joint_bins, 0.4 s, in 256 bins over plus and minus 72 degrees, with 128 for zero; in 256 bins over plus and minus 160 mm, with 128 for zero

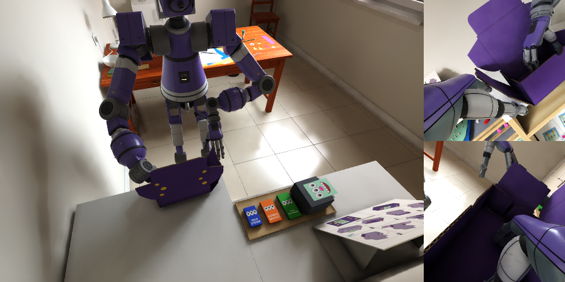R joints 65 27 -64 55 96 -67 -85, 495 -115 816, 1 0 -100, -11 99 0, 77, tips 16 0 124, 21 92 125, 4 92 124, -13 93 122. L joints 41 44 -83 127 -26 -79 87, 359 91 867, 34 -1 -94, -94 4 -34, 70, tips 64 -32 119, 22 -117 119, 4 -118 124, -14 -125 114. Torso joints 505. Base. Camera 979 -36 1644, -66 12 -75, 19 98 -1

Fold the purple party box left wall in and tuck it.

128 128 128 128 128 128 128 204 128 128 128 128 128 128 128 128 128 128 128 128 128 128 128 128 128 128 128 255 116 135 126 127 132 129 128 129 128 129 135 130 128 128 128 128
